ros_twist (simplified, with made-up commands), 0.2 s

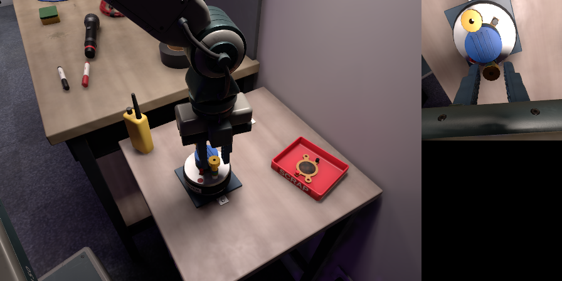R 507 -132 98, 0 0 -100, 90 -43 0, 29. Base. Camera 281 -396 511, 44 53 -73, 75 -66 -2

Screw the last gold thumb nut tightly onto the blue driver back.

twist: {linear: {x: -0.004, y: -0.002, z: 0.000}, angular: {x: 0.03, y: -0.03, z: 1.95}}
gripper: {position: 0.029}
cmd_vel: {linear: {x: 0.000, y: 0.000}, angular: {z: 0.00}}
